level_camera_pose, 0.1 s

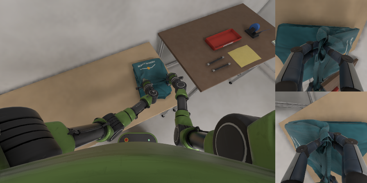R 249 906 518, -12 87 47, 20 49 -85, 0, tips 0 3 142, 12 21 145, -12 21 145. L 54 906 460, -12 87 48, -20 -49 85, 4, tips 0 11 143, 12 -9 145, -12 -10 145. Base. Head 0 66. Camera 1020, 0 91 40, 100 0 0
R562726379488587547520549415000t500500500i500500500m500500500 L513726365488587548480451585004t500500500i500500500m500500500 B500500500 E500500

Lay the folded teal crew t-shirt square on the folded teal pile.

R564731374489588546520547414000t500515490i500485495m500485495 L515731360489588546480452585000t500483491i500514494m500514493
